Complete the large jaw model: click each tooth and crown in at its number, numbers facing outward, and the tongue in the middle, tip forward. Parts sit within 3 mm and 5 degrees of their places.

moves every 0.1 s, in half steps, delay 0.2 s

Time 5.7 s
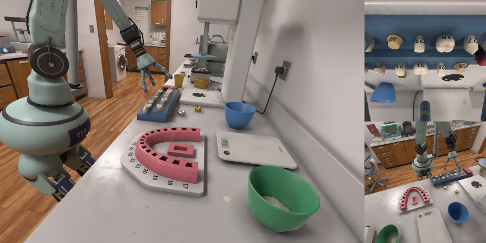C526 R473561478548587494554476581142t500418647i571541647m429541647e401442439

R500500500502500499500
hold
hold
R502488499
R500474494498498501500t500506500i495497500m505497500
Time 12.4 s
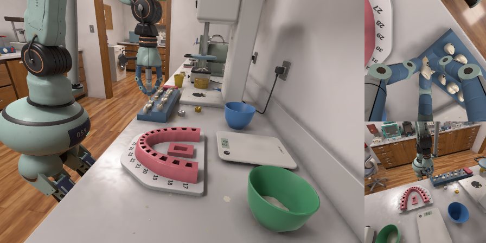C526 R475550405500600501485499599010t500487646i512507646m490506645e404442426

R506506378497506500500
R506512394497506500500
R504520419
R503526442497502500500
R502518469497502500500t500513493i485488490m514491491
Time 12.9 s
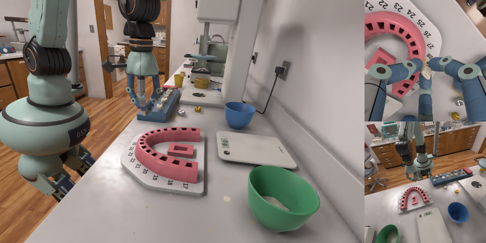C526 R476551375500600501490499600010t500487646i512507646m490506645e413447415

Rt500511494i488490492m511492493
hold
R500500500
R502502499498500501500
R505510503498502507500
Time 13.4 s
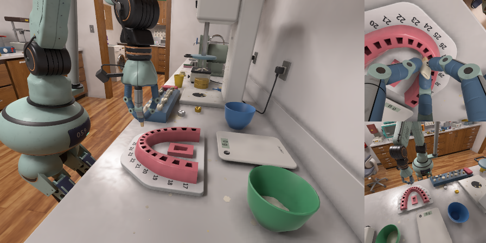C526 R477555365500600500492500600010t500487646i512507646m489506646e416450411

R508520506496502511500
R507530505498500510500
R501532502
R498526501
R498516501
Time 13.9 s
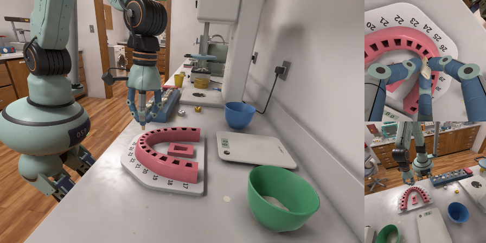C526 R478559365494600498493501600010t500487646i512506646m489506646e420452410

R500508500
hold
hold
hold
R501508502
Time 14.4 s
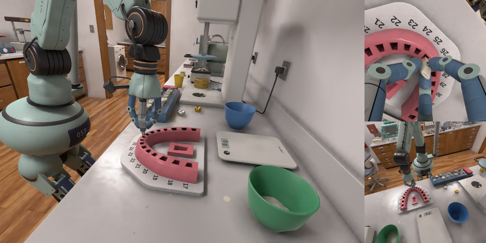C526 R478563365494600499493501600010t500487646i512506646m489506645e421453409

R500514503
R501518502
R500518500
R500518500
R500520500
R500522500i488490492m510492493
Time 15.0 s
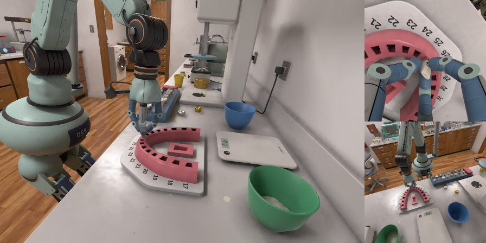C526 R478566366494600499493501600010t500487646i512506646m489506645e423454408

R500520500
R500518500t501513494i486489491m512491493
Rt501515493i484488490m514491492
R500508500t500516492i481489488m518490489
R500502500
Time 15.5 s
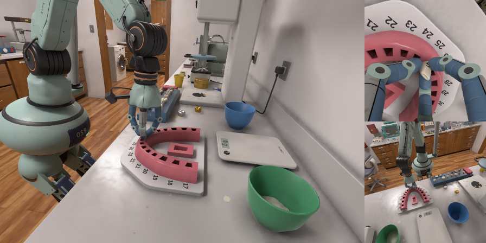C526 R478569366494600498493501600010t500487646i512506645m490506645e424455407

R500498500
R500494500
R500494500t500513494i484490491m515491491
Rt500511495i486491492m513492492
Rt500513493i484490490m515491490
Rt500515492i482489488m517489489
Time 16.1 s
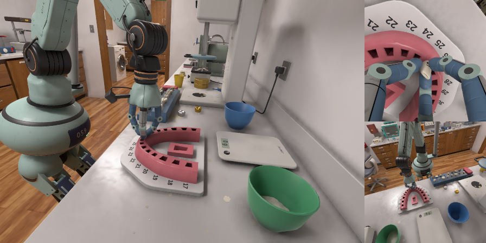C526 R478569366494600499493501600010t500487646i512507646m490506645e424455407

Rt500512494i485491491m514491491
Rt500504498i495497497m505497497
R498498501t500499500i501501500m499501500
Rt500497500i503502500m497502500
Rt500497500
R500500500
hold
R500500500t500499500m499500500
R500492500m498501501
R500480500
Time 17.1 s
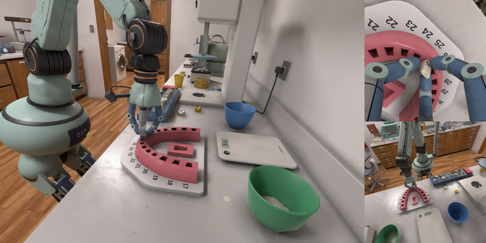C526 R478569366494600498493501600018t500483647i515509646m486508646e423455407

R500470500
R501462504500502500500
R503452524500504500500
R504450547500508500500
R507462576499512498500
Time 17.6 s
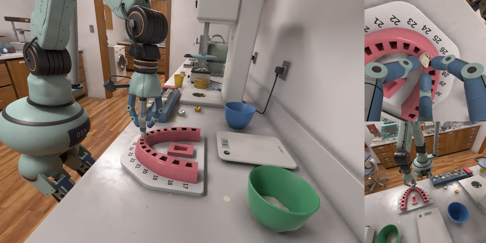C526 R478561367494600498494501600020t500482647i515509646m485509646e421453409

R511480599500516497500
R513492619502518496500
R515498630502520496500
R515500636502522496500
R513502634503522497500
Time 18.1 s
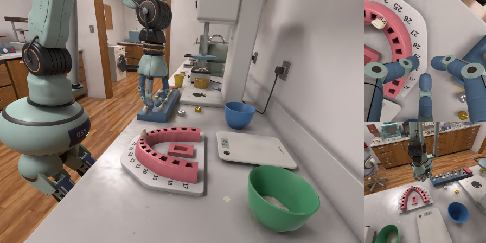C526 R480554388496600498505502600020t500482647i515509646m485509647e414447419

R512506624503520497500
R512512611503518497500
R511520586503514497500
R508524562503510497500
R505518533
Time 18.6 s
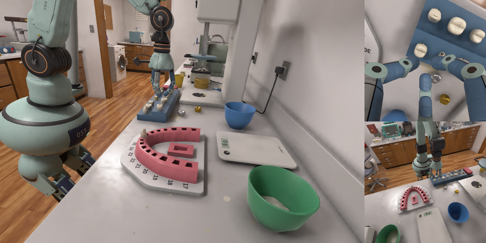C526 R484555422498600498524502597020t500482647i515509646m485509647e412445428

hold
hold
hold
R500512500
R499524498
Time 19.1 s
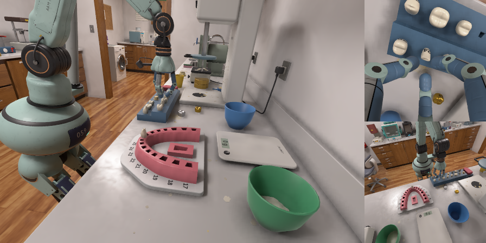C526 R485559430499600499528501596020t500482647i515509646m485509647e414446430

R499532498
R500532500
R500528500500502500500
R500522500
R500516500
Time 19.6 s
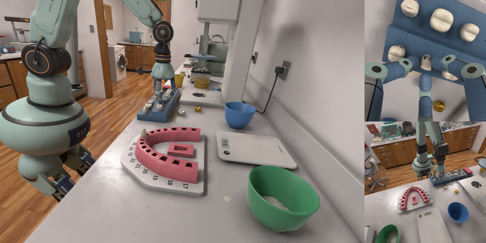C526 R485565430499600500528501596020t500482647i515509646m485509647e417448430

R500508500
R500504500
hold
hold
Rt500505500i496498500m504497500
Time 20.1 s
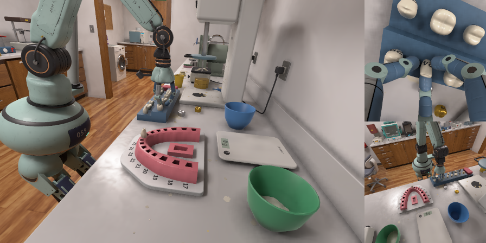C526 R485569430499600500529501596020t500482647i515509646m485509647e419449430

hold
Rt500505500i496498500m504497500
Ri500499500m501500500
Rt500506497i493496496m508496496
Rt500511494i485491491m515491491
Rt500515491i480488487m521488486
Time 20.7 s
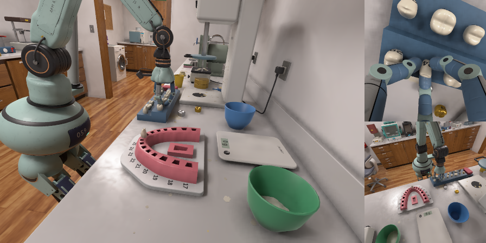C526 R485568430499600500529501596013t500486647i513508647m487507647e419449430

hold
Rm519489487
hold
hold
R500484500
R500468500
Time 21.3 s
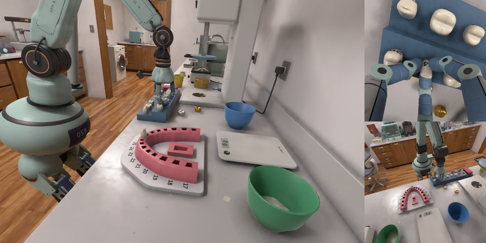C526 R485569430499600500529501596009t500488646i512507646m489506646e419449430

R500454500
R499444496
R499438480500498500500
R494444460501496502500
R492462433501496502500
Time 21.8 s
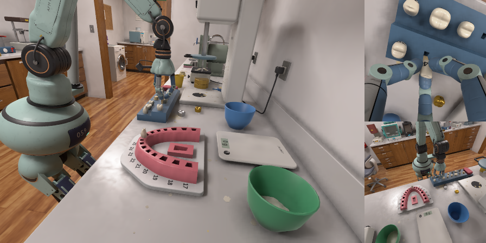C526 R485561430500600500529501596009t500488646i512507646m489506646e414446430

R491480413500494500500
R490494397498494501500
R490498387498492501500
R488500383497492500500
R487500381497492500500
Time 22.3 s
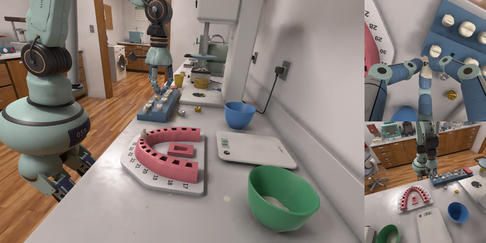C526 R483550411499600501525500597009t500488646i512507646m489506646e409444426

R486500383497492500500i480490488
R487502384498492501500
R489506393498494501500
R491514404497494500500
R493522424
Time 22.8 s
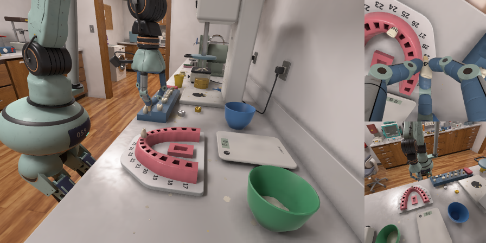C526 R479550382500600501518499598009t500488646i511507646m489506646e412447417

R494524447499496498500
R498516473
hold
R500500500498500501500
Rt500513493i481490487m520490487
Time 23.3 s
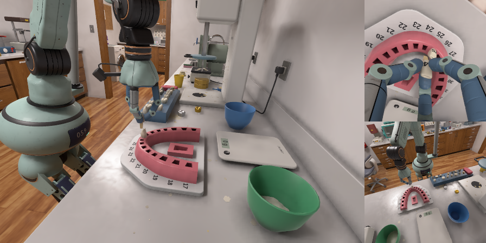C526 R477555361500600501513499599009t500488646i511507646m489506646e417451409

hold
R500502500
R500510500506498500500
R499520498511494501500
R499528496
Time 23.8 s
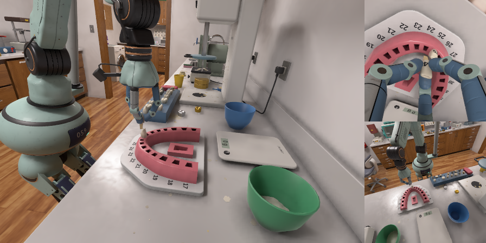C526 R477555361499600500513500599009t500488646i511507646m489506646e417451409

R500532497
R500526500
R500518503
R500510500
hold
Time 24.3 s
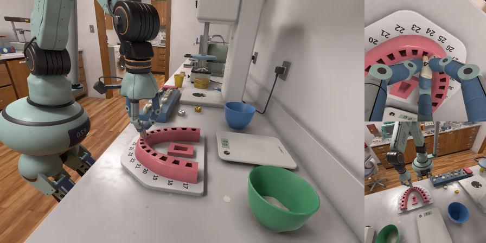C526 R477561361499600505511495599009t500488646i511507646m489506646e420454405

hold
hold
R500506500
R501512502
R501518502
R500518500
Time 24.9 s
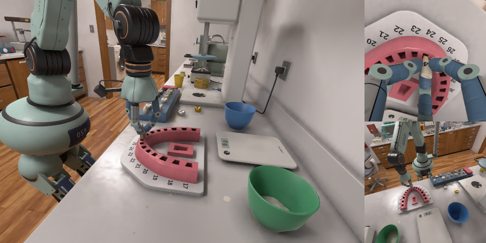C526 R477563361499600505511495599009t500488646i511507646m489506646e421454405

R500520500
R500520500
R500522500
R500520500
R498518501
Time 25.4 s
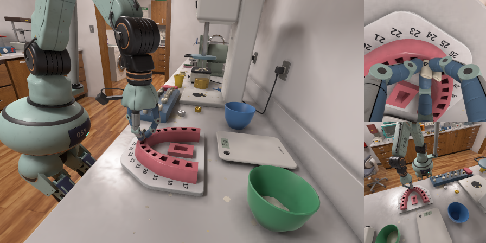C526 R477568361499600505510495599009t500488646i511507646m489506646e423456404

hold
R500508500t500513493i482489489m519489488
R500500500
R500496500
R500494500
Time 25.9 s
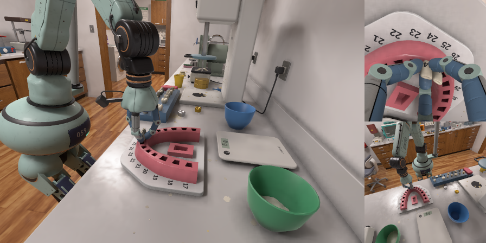C526 R477569361500600505510495599009t500489645i511507645m489506645e423456403

R500492500
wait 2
R500496500t500511494i486492491m515492491
R500498500t500504498i495497497m505497497
Rt500499500i501500500m499500500
Rt500497500i503501500m497501500
Ri502501500m498501500
hold
R498498501t500499500m499501500
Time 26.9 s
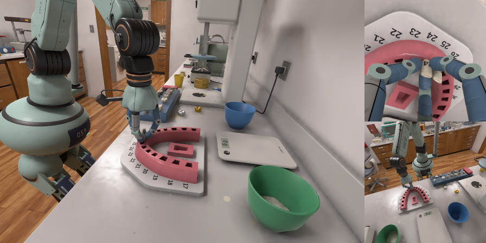C526 R477568361499600505511495599014t500486646i514508646m487507646e423456404

R498492501t500498500m499501500
R500482500i501501500m499501500
R500470500
R500460503t500498501m499501501
R499452520
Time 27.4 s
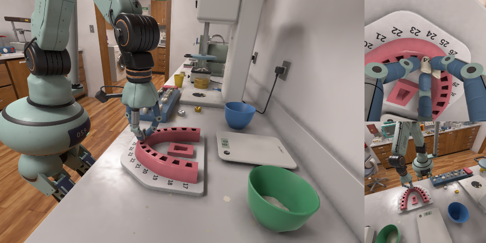C526 R477565361499600505511495599018t500483646i515509646m485508646e422455404

R498448544500502497500i501500500m499501500
R496464572500504497500
R498482595499504498500
R498494610497504497500
R497498622499506496500
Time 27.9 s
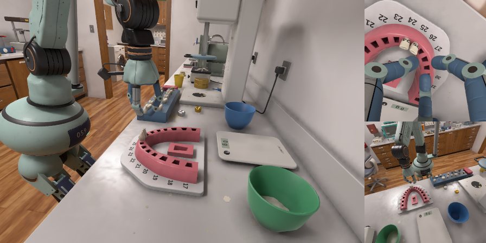C526 R477555373501600505512495599021t500482647i516509646m484509646e415449412

R497498625500506494500
R497500625500506494500
R497500627500506494500
R495500626500506494500
R497500627502506496500
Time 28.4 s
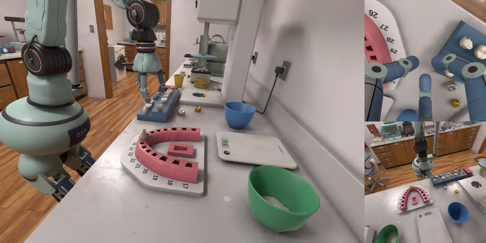C526 R476554405505600502518498598021t500482647i516509646m484509646e405443425

R497500627502506496500
R498500626500506494500
R498500626500506494500
R497500627502506496500
R497502625502506496500
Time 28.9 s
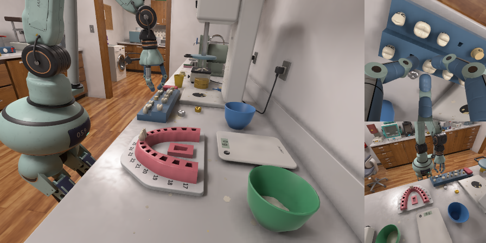C526 R475554440510599499523499597021t500482647i516509646m484509646e399441430

R496506617502504496500
R498512605502504496500
R499520581
R500524558502502499500
R502516530502502499500
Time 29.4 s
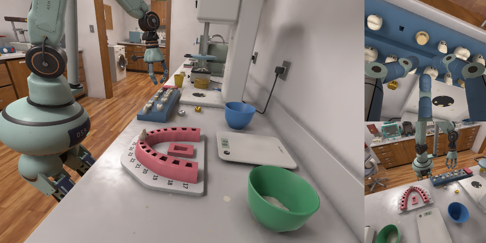C526 R475556470514599497528499596021t500482647i516509646m484509646e403442436

R501506510
hold
hold
R502512499
R502526499
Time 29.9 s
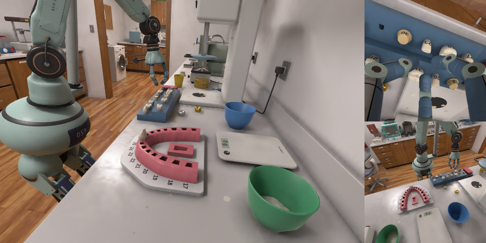C526 R475558476515599498529498596021t500482647i516509646m484509646e407444439

R502536499
R502540499
R502542499
R500538500
R500530500
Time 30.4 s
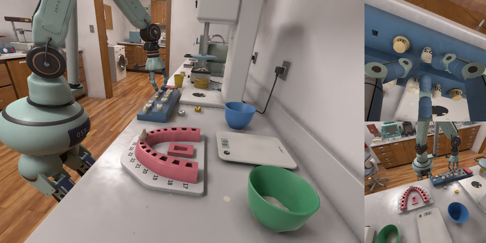C526 R475567475515599498528498596021t500482647i516509646m484509646e411445441

R500522500
R500516500
R500510500
hold
hold
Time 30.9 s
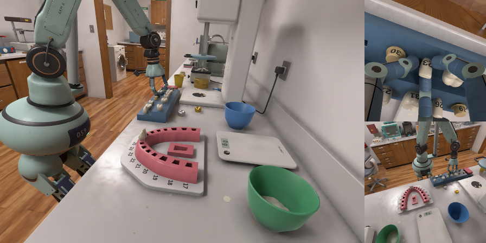C526 R475573475515599498528498596021t500482647i516509646m484509646e415448444

Rt500505500i496498501m503498501
hold
Rt500506500i496498500m504498500
Ri499500500
Rt500506497i491495496m508495496
Rt500511493i484491490m515490490
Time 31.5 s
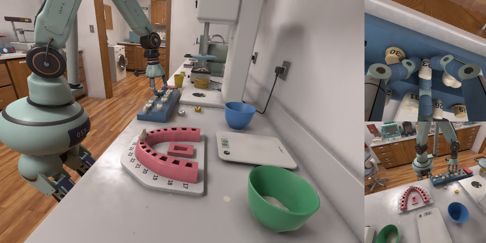C526 R475573475515599498528498596015t500486647i514508647m486508647e416448444

Rt500515491i478488486m521487486
Rm520488487
Ri480489487m520489487
hold
hold
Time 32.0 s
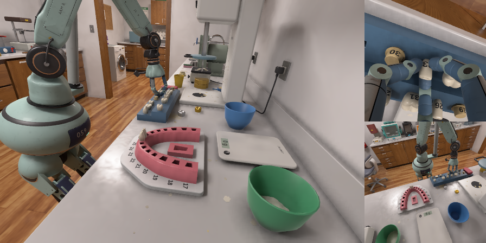C526 R475574475515599498529498596011t500488646i512507646m488507646e416448444

R500488500
R499476498
R499462498
R500452500
R501444502
R500440497
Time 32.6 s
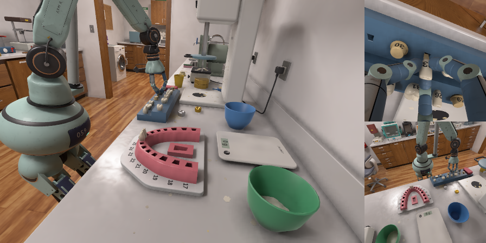C526 R475567475515599498528498596011t500488646i512507646m488507646e413446442

R502438477499498498500
R502442453500494500500
R501460425498492501500
R503478402498490501500
R504492385498488501500
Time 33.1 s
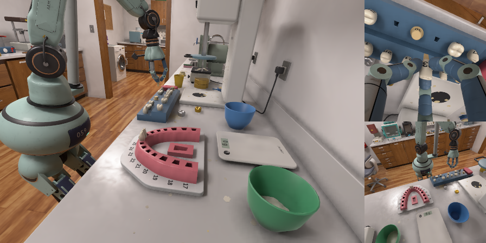C526 R475553471515599498526497596011t500488646i512507646m488507646e403442436

R503498375500486500500
R504500370499484498500
R504502370497486500500m520490487
R504502367497486500500
R505502369497486500500
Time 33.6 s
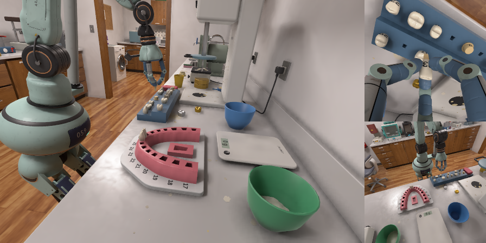C526 R476550440515599501515496599011t500488646i512507646m488507646e394440430

R505500369497486500500
R504502367497486500500
R502502368497486500500
R504502367497486503500
R505502369498486501500
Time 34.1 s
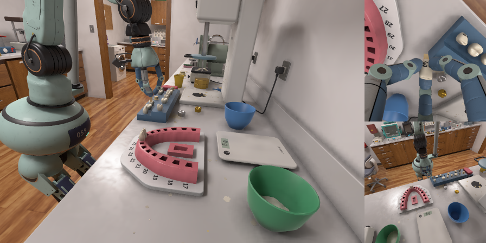C526 R477550401515599504500496600011t500488646i512507646m488507646e398441427

R505502369497484500500
R502506377497486500500
R501514391497488500500
R503522415497492500500
R504526441497494500500
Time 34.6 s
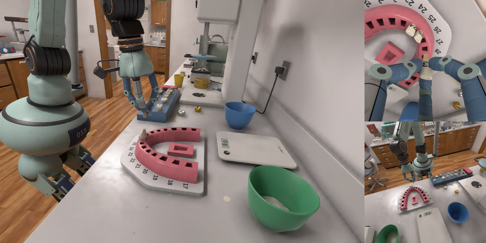C526 R477551368514599506486496599011t500488646i512507646m488507646e409446415

R501518467
hold
hold
hold
R502510499505506506500
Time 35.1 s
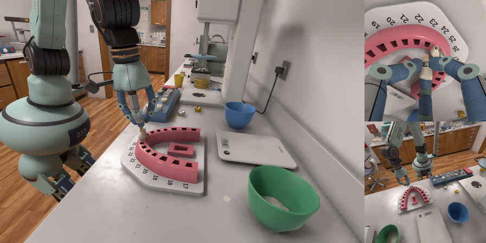C526 R478555357514599506482497598011t500488646i512507646m488507646e414450407

R503520497509510511500
R504530499508508509500
R503532500
R500526500
R498518501
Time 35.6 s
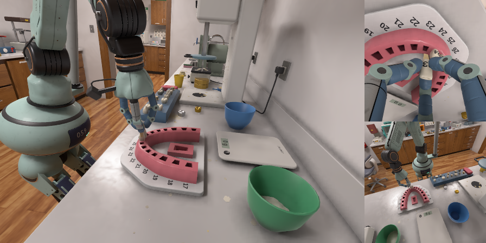C526 R478559357509599510488491599011t500488646i512507646m488507646e418453404

Ri479490486m519490488
hold
hold
R500506500
R500514500502502499500
